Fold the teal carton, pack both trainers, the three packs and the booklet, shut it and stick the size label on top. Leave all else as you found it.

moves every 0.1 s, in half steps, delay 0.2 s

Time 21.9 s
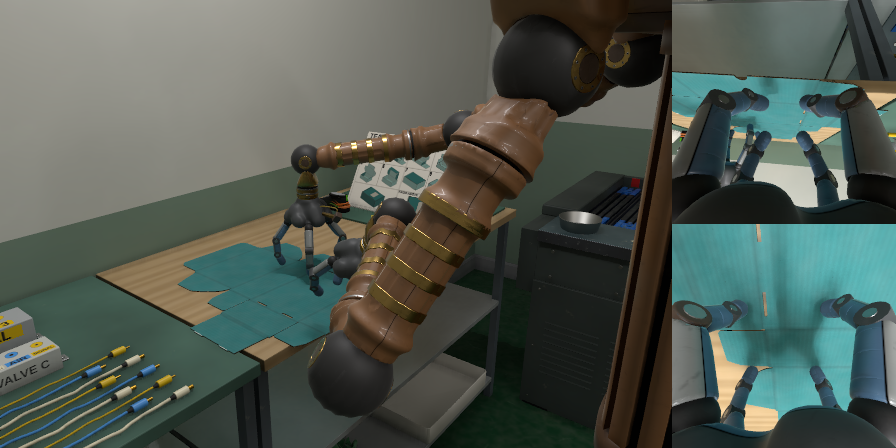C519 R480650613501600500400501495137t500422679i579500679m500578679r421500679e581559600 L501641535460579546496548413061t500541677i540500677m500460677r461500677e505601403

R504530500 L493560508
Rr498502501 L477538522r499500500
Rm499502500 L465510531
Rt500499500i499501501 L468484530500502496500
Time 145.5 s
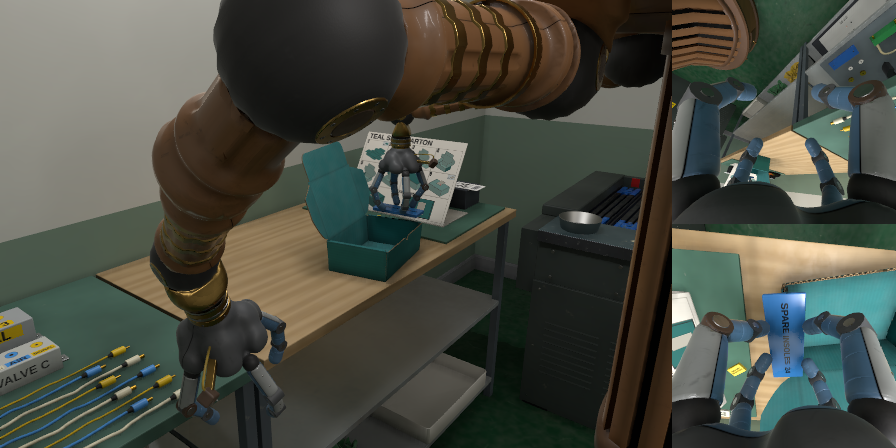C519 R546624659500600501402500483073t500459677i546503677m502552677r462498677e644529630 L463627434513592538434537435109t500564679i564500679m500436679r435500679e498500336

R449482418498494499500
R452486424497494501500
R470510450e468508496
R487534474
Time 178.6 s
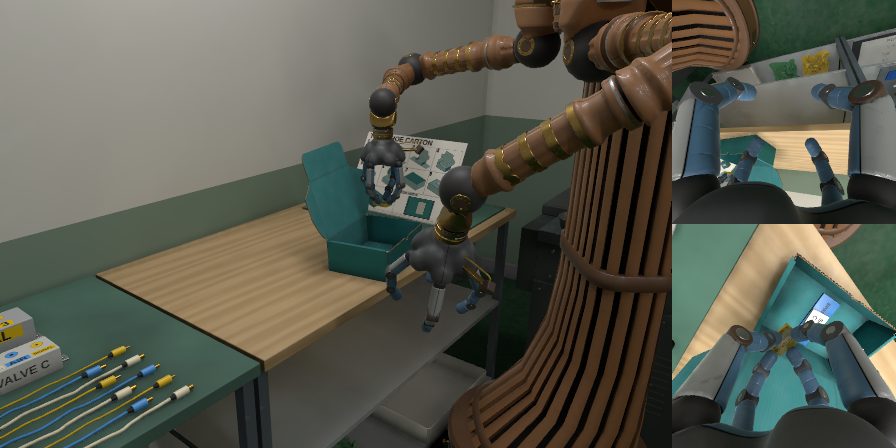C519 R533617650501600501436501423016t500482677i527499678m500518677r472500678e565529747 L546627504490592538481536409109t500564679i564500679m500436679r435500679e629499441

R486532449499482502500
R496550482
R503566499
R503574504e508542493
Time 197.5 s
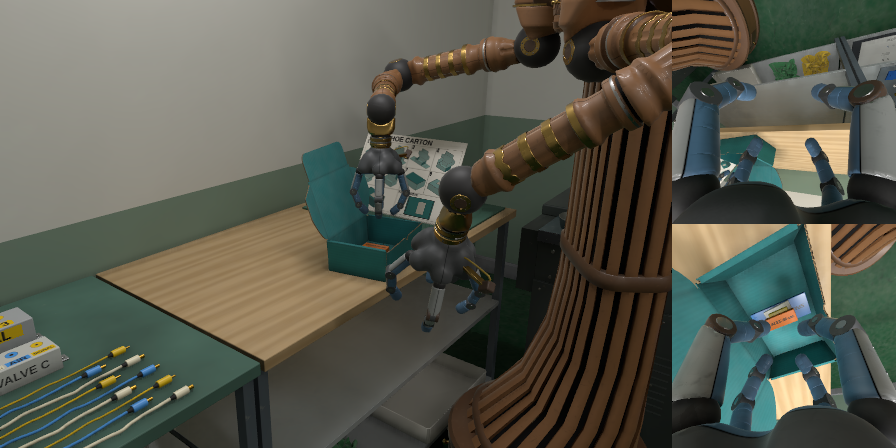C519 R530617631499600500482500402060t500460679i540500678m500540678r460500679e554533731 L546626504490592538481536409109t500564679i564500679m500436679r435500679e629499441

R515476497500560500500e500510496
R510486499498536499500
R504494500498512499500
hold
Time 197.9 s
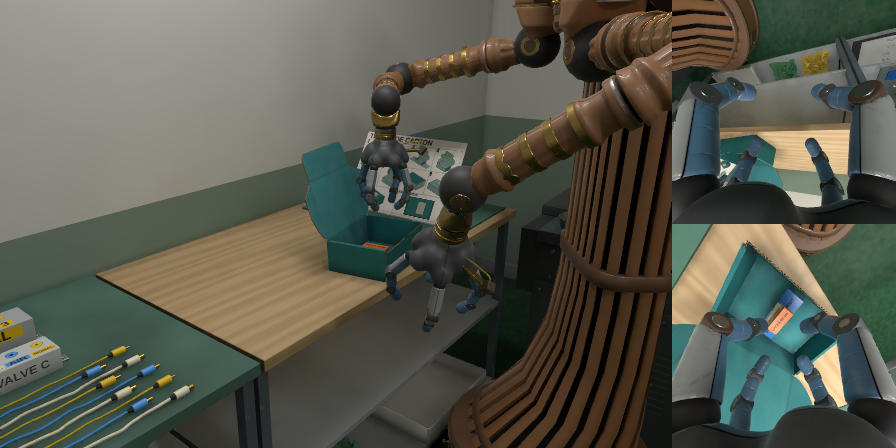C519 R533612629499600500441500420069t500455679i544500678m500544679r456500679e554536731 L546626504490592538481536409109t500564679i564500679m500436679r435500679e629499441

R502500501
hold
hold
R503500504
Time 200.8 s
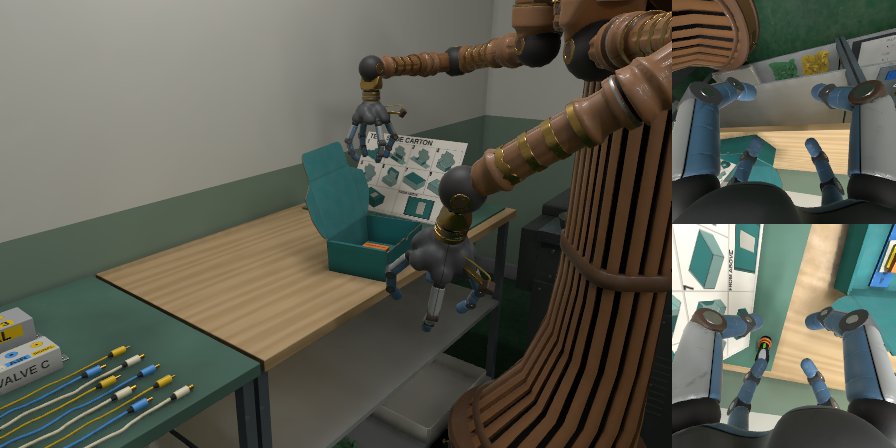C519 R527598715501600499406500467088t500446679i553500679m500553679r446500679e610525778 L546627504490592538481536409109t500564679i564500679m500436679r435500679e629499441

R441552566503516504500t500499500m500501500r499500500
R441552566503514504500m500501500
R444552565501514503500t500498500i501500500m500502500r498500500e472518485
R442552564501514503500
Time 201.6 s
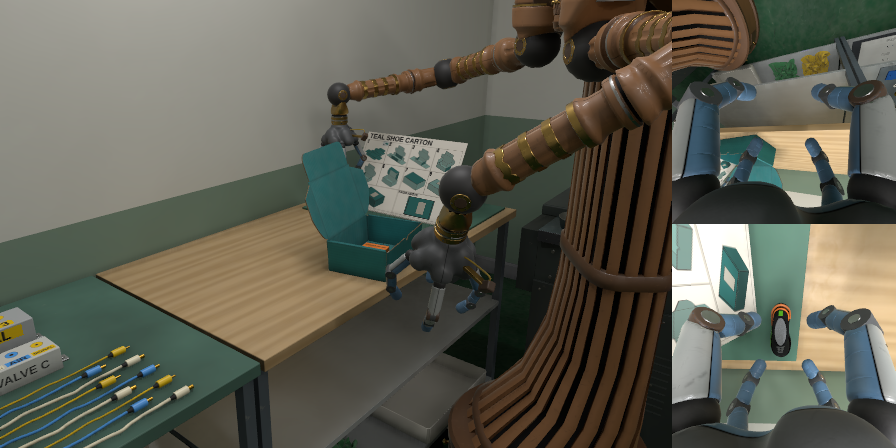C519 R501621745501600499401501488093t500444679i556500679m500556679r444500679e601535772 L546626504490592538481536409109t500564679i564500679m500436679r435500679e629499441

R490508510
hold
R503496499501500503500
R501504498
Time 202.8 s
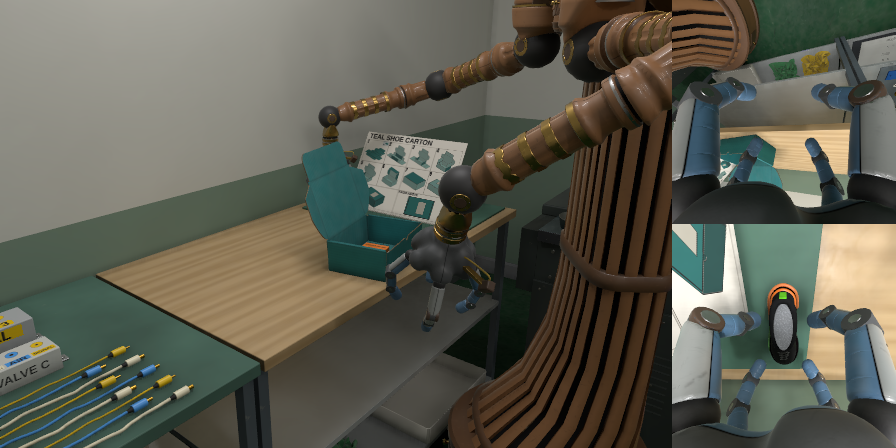C519 R494641752501600500400501490093t500444679i556500679m500556679r444500679e594545765 L546626504490592538481536409109t500564679i564500679m500436679r435500679e629499441

R502518501
hold
hold
Rt500504500i497500500m500497500r504500500
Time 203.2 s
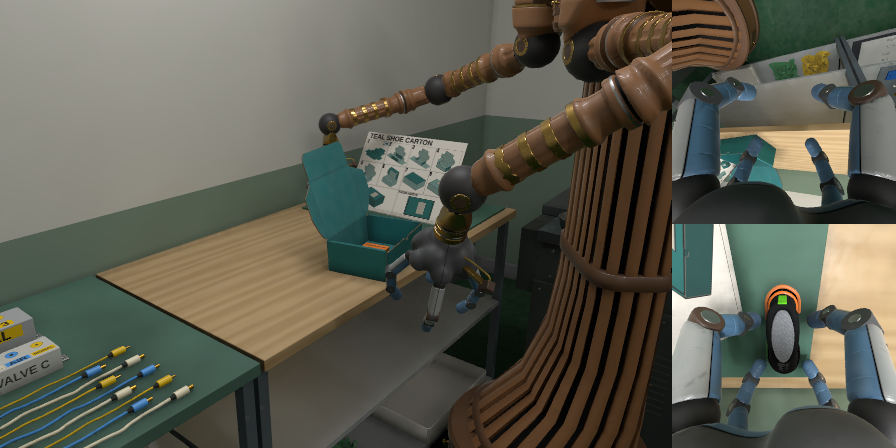C519 R494647752501600500400501490093t500444679i556500679m500556679r444500679e594548764 L546626504490592538481536409109t500564679i564500679m500436679r435500679e629500441

Rt500506500i495500500m500495500r506500500
Rt500506500i495500500m500495500
Rt500506500i495500500m500495500r506500500
Rt500506500i495500500m500495500r506500500
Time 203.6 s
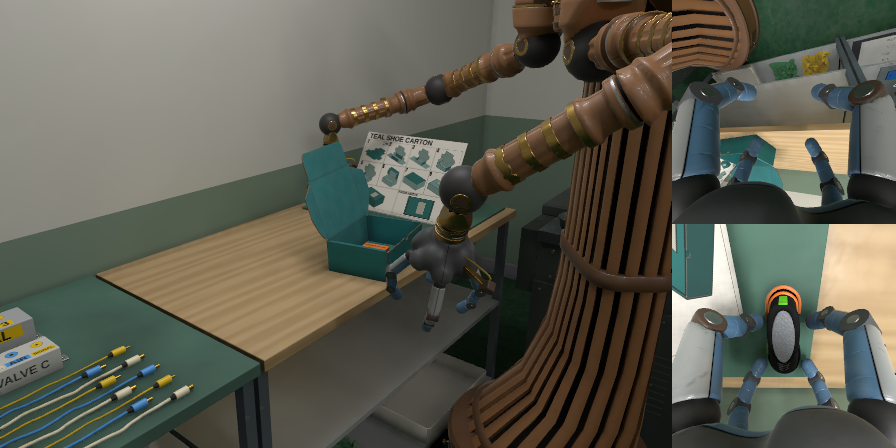C519 R494647752500600500400500490085t500448679i553500679m500553679r448500679e594548764 L546626504490592538481536409109t500564679i564500679m500436679r435500679e629500441

Rt500506500i495500500m500495500r506500500
Rt500506500i495500500m500495500r506500500
Rt500506500i495500500m500495500r506500500
Rt500506500i495500500m500495500r506500500
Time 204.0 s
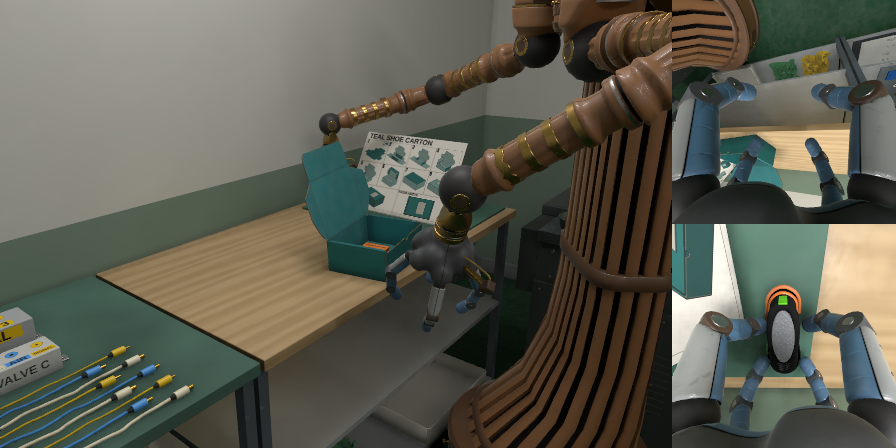C519 R494647752500600500400500490072t500456679i547500679m500547679r454500679e594548764 L546626504490592538481536409109t500564679i564500679m500436679r435500679e629500441

Rt500506500i495500500m500495500r500500499
Rt500506500i495500500m500499500r500500499
Rt500501500i495500500
Rt500500499i495500500m500500499
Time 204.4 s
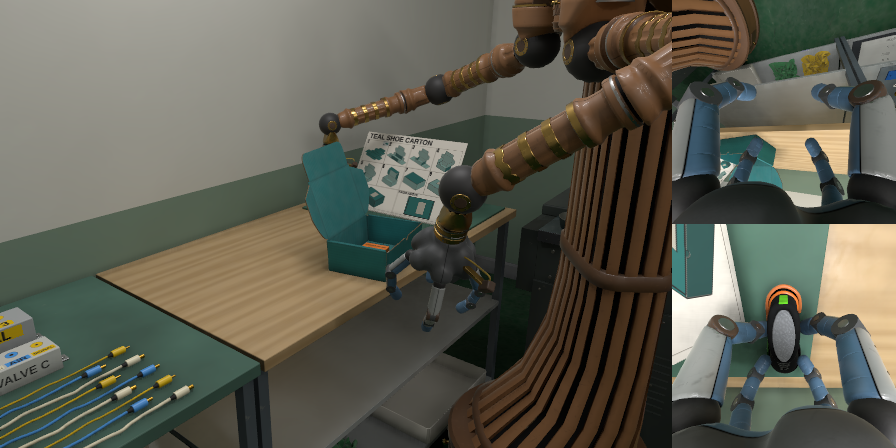C519 R494647752500600500400500490062t500462679i542500679m500544679r456500679e594548764 L546626504490592538481536409109t500564679i564500679m500436679r435500679e629500441

Ri495500500
Ri495500500
Ri495500500
Ri495500500
Ri494500500
Ri494500500
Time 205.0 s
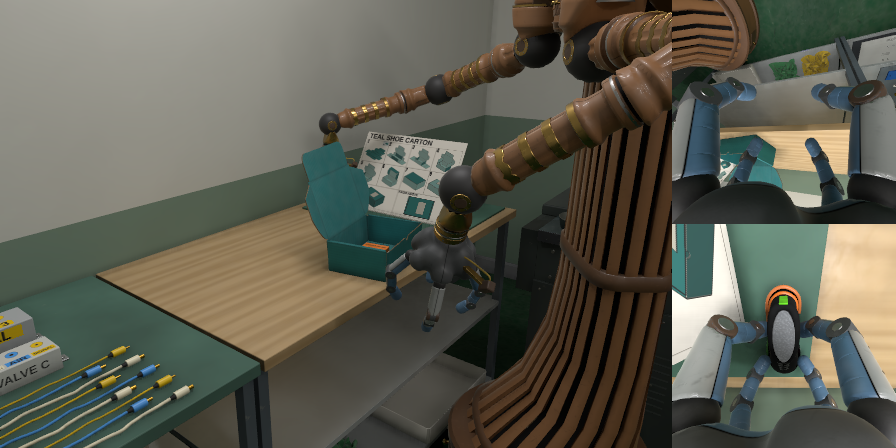C519 R494647752500600500400500490063t500462679i535500679m500544679r456500679e594548764 L546626504490592538481536409109t500564679i564500679m500436679r435500679e629500441

Ri493500499m500501500
Rt500506498i491500496m500493498r509500497
R502502501t500512495i483500491m500484494r518500493
Rt500517493i476499487m500477491r525500490
Rt500516493m499481493r522501491
R502496501i478496489m497485495
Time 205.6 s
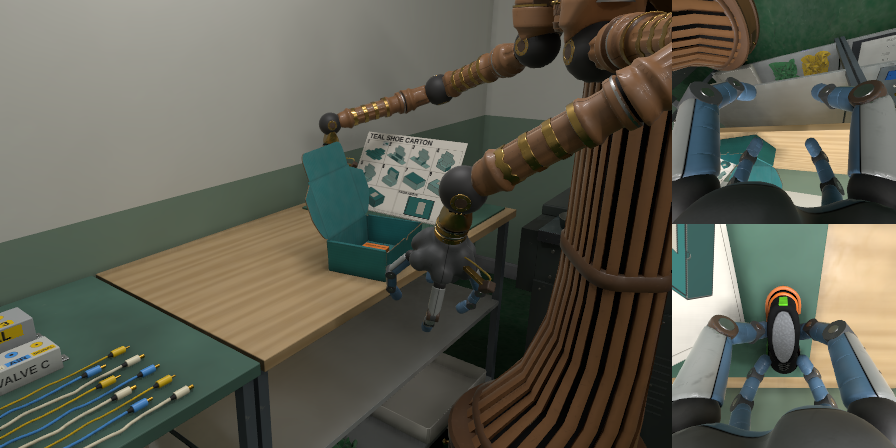C519 R494647752501600500400501490057t500463678i531501679m501540677r458499678e594548764 L546626504490592538481536409109t500564679i564500679m500436679r435500679e629500441

R502490501t500513494i478494489m495488495r520503492
R502480501i478493489r520504492e496486503
R502468501i479491489m494488495r518506493e499480506
R504454502e500476509
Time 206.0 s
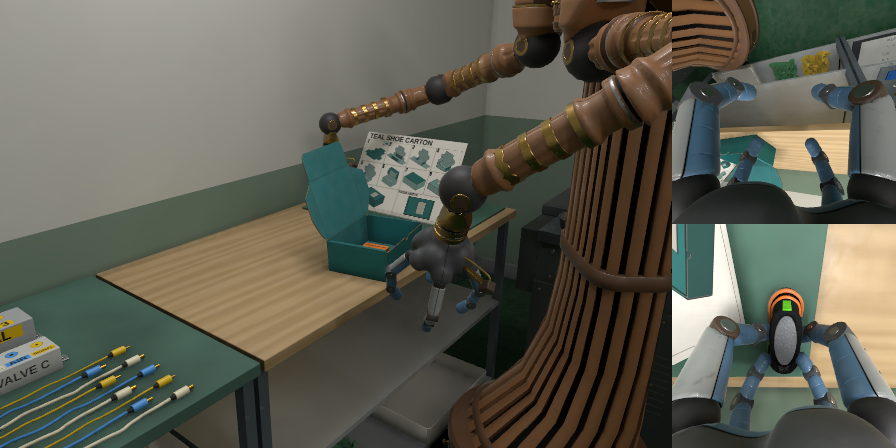C519 R494646752500600500400500490049t500467677i529504678m503535676r462497677e594548764 L546626504490592538481536409109t500564679i564500679m500436679r435500679e629500441

R503440499i479489489e501472510
R500426500e501464512
R502424501i479488489m493488495r518507492e501464512
R502452501e497478505
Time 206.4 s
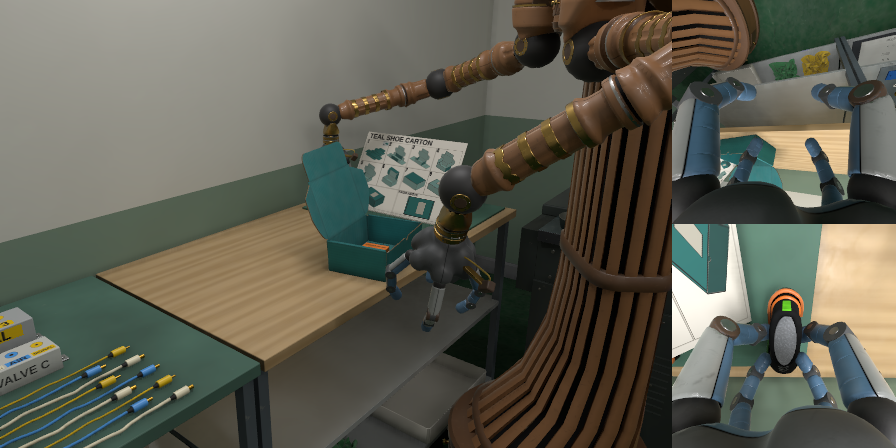C519 R494637752500600500400500490049t500467677i529504678m503535676r462497677e595543767 L546626504490592538481536409109t500564679i564500679m500436679r435500679e629499441

R502482501i479486489m492488495r518508492
hold
hold
R535478469500498500500i479484488m491488495r518509492
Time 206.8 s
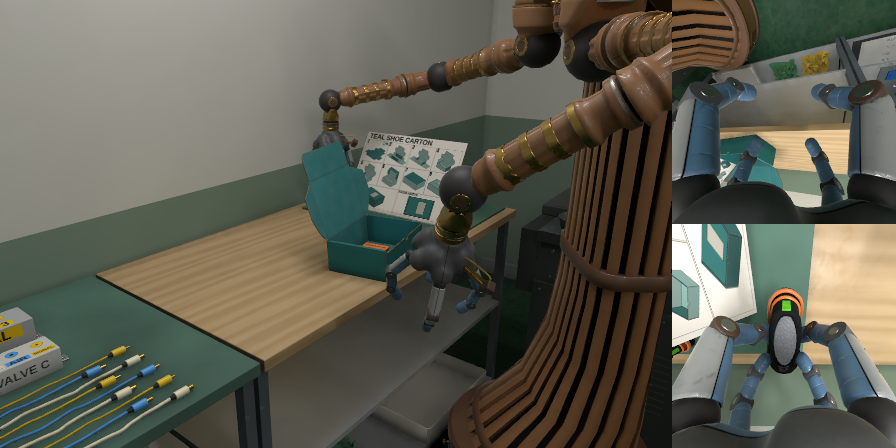C519 R494626752500600500400500490049t500467677i529504678m503535676r462497677e596538769 L546626504490592538481536409109t500564679i564500679m500436679r435500679e629500441

R570458438500496500500
R584450429m490489495r519510492e553482529
R584450429500496500500e544480524
R582452428498496499500e540484519
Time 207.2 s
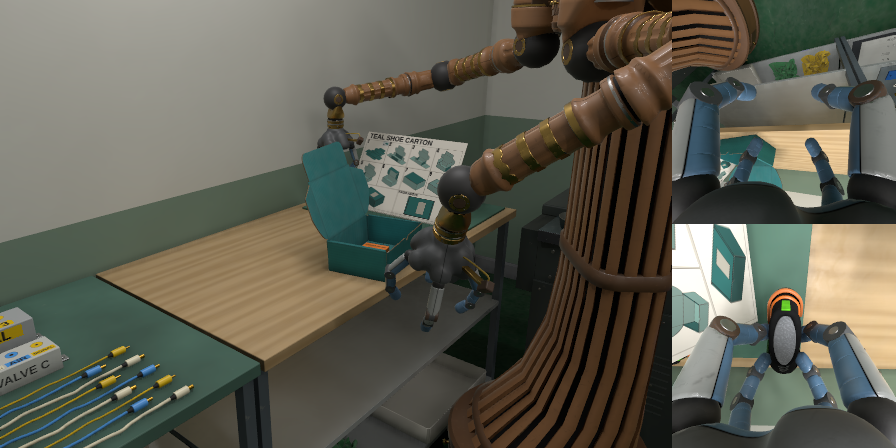C519 R501622745500600500401500489049t500466677i529503678m503535676r462497677e601537772 L546626504490592538481536409109t500564679i564500679m500436679r435500679e629500441

R581454426496496498500m489489495r519511492e533484515
R580452428497496496500
R582452428499496497500
R582452428m488489495r519512492
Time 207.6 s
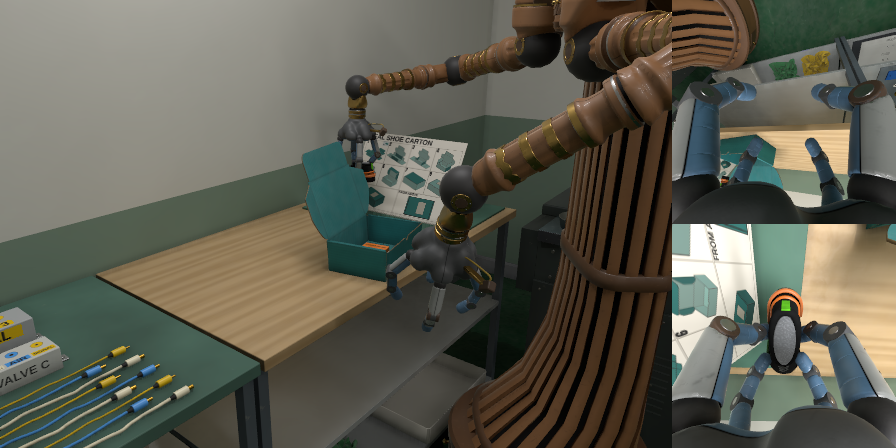C519 R519611729499600501401499486049t500466677i529503678m503535676r462497677e612532777 L546626504490592538481536409109t500564679i564500679m500436679r435500679e629500441

R582452428499496497500e514486508
R582452428e506482506
R579454429497496496500t501513494i479485489m487489495r519513492e499486502
R567462427e485490499
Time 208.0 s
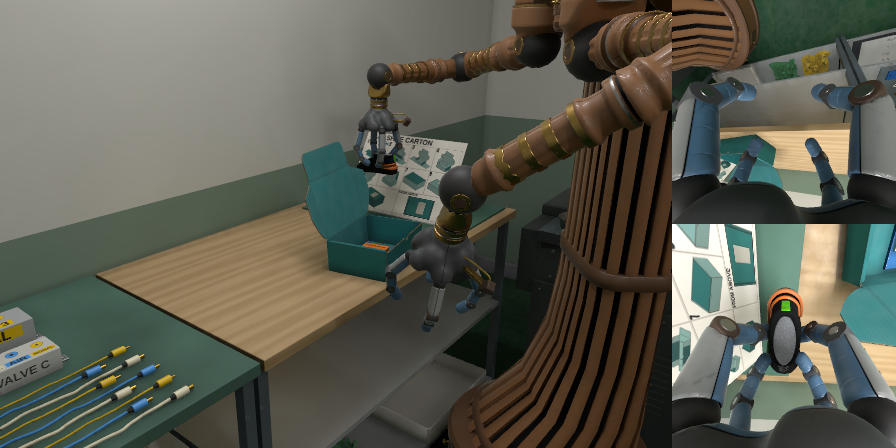C519 R536601713499600501401499484049t500466677i529503678m503535676r462497677e617529779 L546626504490592538481536409109t500564679i564500679m500436679r435500679e629500441

R553472424498496499500e466494491
R530486419498496499500t501513494m486488495r519514491e443500483
R510498414499494497500e421510473
R487512411499494497500e402516458
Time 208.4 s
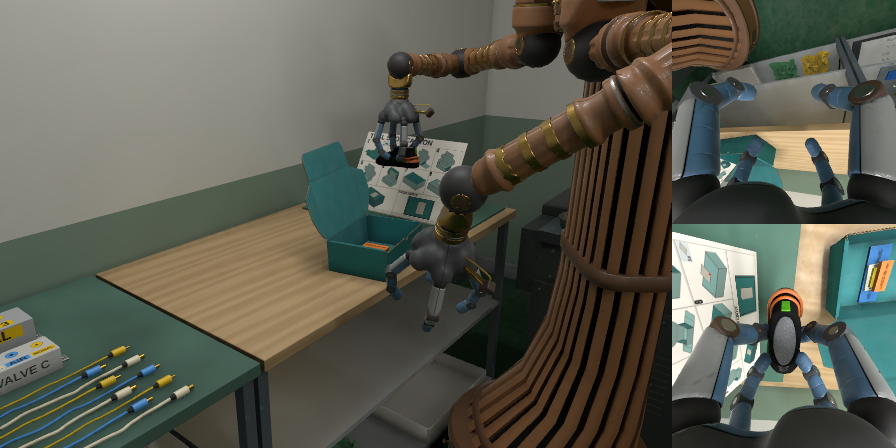C519 R550593697499600501402499481049t500467677i529503678m503535676r462497677e615527779 L546626504490592538481536409109t500564679i564500679m500436679r435500679e629500441

R471522407498496499500
R462528407498496499500
R459530407498494499500
R459530407499494502500
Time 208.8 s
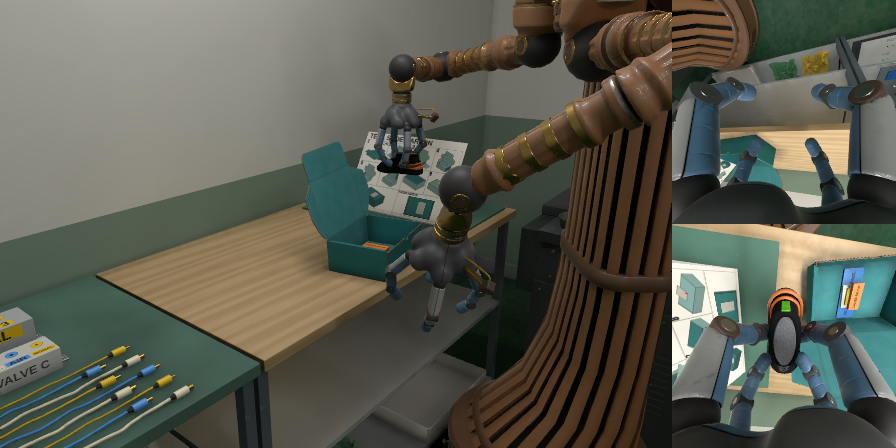C519 R548595677500600501402500478049t500467677i529503678m503535676r462497677e594530770 L546627504490592538481536409109t500564679i564500679m500436679r435500679e629500441

R459530407499494502500e414522424
R459530407499494502500e420520420
R457532408499494502500e428518420
R456532410e434518416
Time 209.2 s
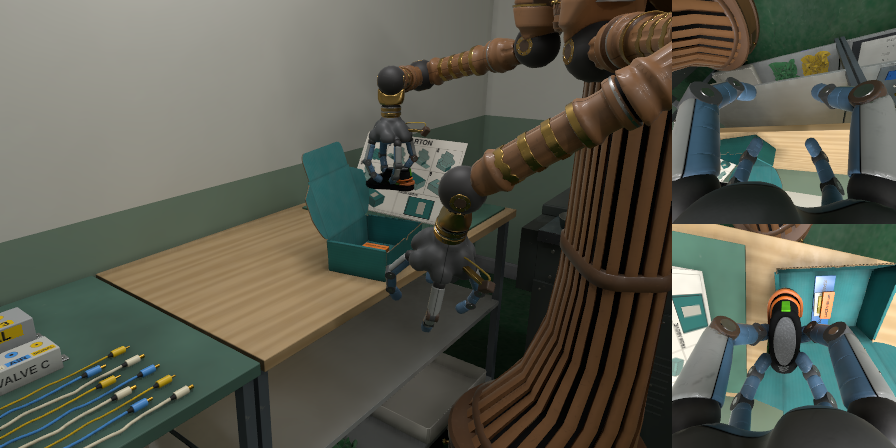C519 R538602656501600501404501474049t500467677i529503678m503535676r462497677e573535754 L546626504490592538481536409109t500564679i564500679m500436679r435500679e629499441

R456530410498496504500e441518416
R457530408498494504500t501513494m485488494r519515491e447518414
R459530412496494503500e453516415
R467536432496496503500
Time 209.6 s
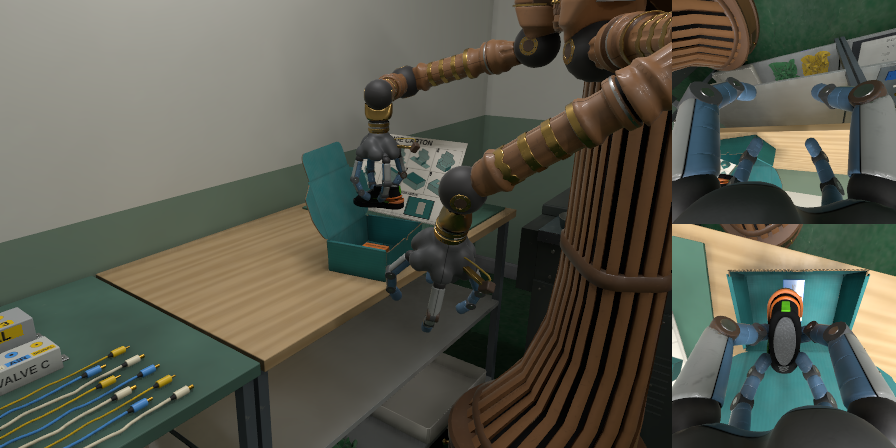C519 R528610635501600501404501470049t500467677i529503678m503535676r462498677e558539734 L546627504490592538481536409109t500564679i564500679m500436679r435500679e629499441

R476542455499496502500
R490550481
R499558497
R503572504e513534498
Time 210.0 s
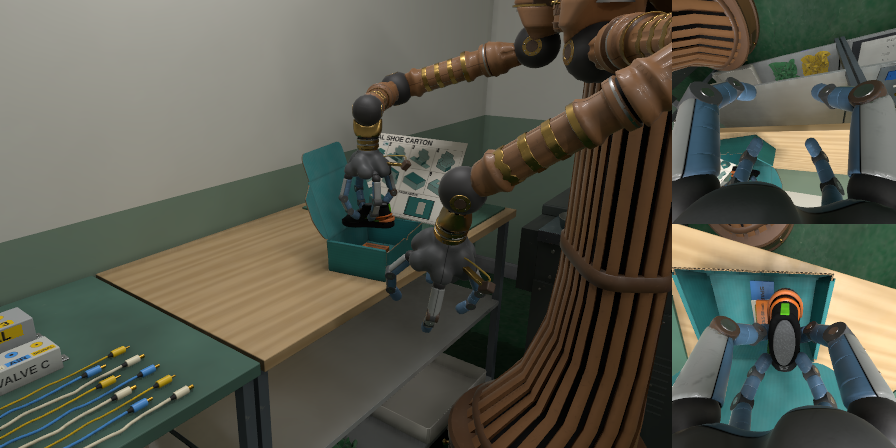C519 R520619619501600501406502467049t500467677i528504678m503535676r462498677e550543719 L546627503490592538481536409109t500564679i564500679m500436679r435500679e629499441

R502582505e513536493
R503578504e512536491
R502568501e510532490
R502552501t501513494i480484489e509526491
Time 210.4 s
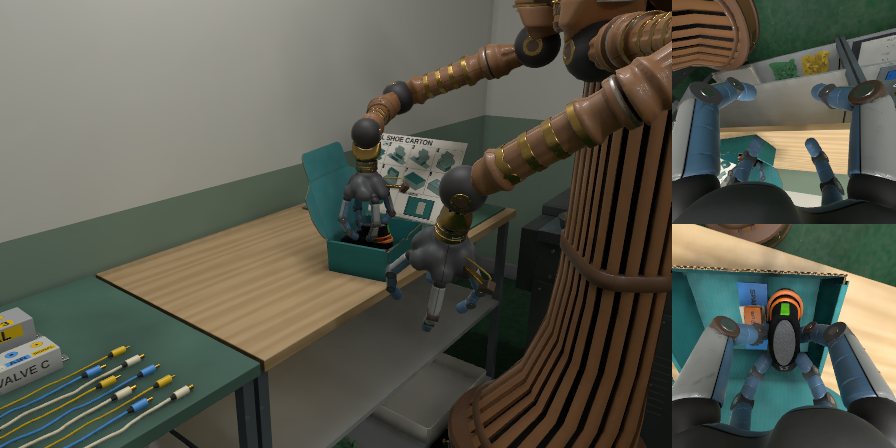C519 R520634619501600500406501467049t500467677i528504678m503535676r462498677e552551717 L546626504490592538481536409109t500564679i564500679m500436679r435500679e629499441

R503536504t501510496i484493492m494490496r515506494e507518495
R503518504t500503499i495496498m496497499r505504499
R504504502499500502500t500499500i501500500m500501500r499500500
R502504501m500502500r498500500
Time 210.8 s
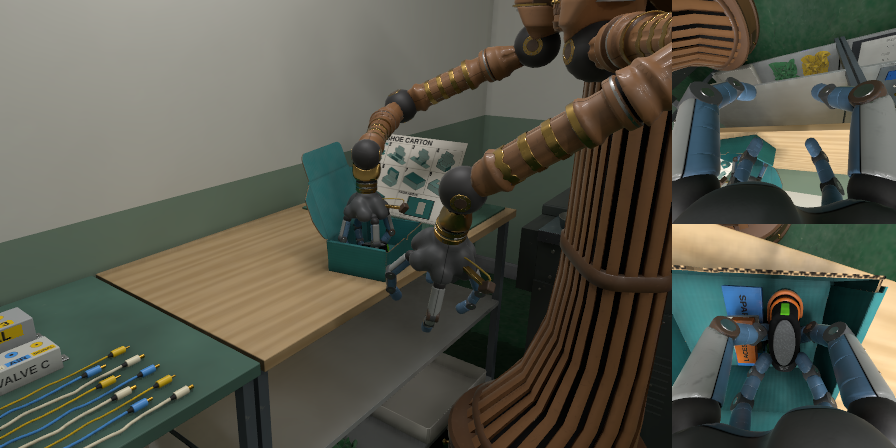C519 R520647619501600500406501467049t500467677i528504678m503535676r462498677e554557715 L546626503490592538481536409109t500564679i564500679m500436679r435500679e629499441

Rt500498499i501499499m499502500r497500500
Rt500498499i501499499m499503500r496501500
Rt500493500i507498500m498508501r492501501
Rt500491501i515496500m497512502r491502501
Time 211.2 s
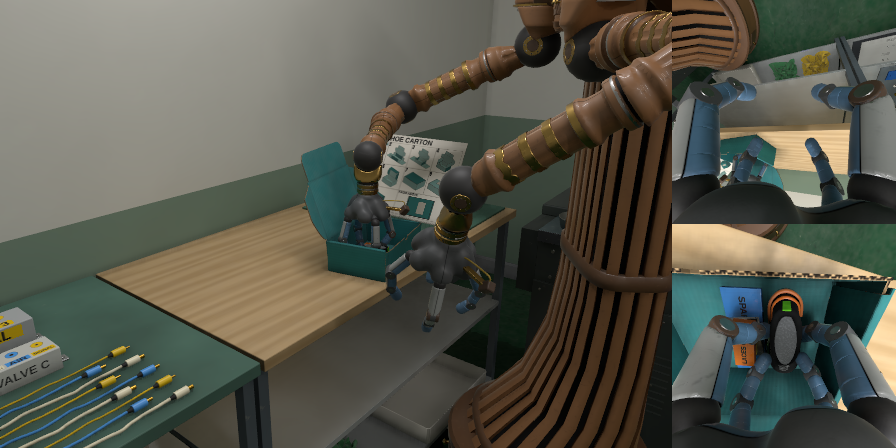C519 R520648619499600500406499467051t500465678i531505678m504536676r461497677e555557715 L546627504490592538481536409109t500564679i564500679m500436679r435500679e629499441

Rt500494502i515496501m497514503r494502502
Rt500497501i508497501m497512503r499501501
R502494501m499504502r500501501
R502476501t500503499i496499499m500496499r504501499
